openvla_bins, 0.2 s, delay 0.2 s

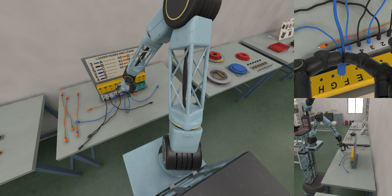R -164 -46 946, -22 38 90, -97 -5 -22, 0, tips 0 -13 158, 30 94 177, 0 9 161, -30 95 176. Base. Camera 915, 0 -62 -78

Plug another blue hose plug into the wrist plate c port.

100 130 132 112 110 109 0 128 128 128 128 128 128 128 128 128 128 128 128 128 128 128
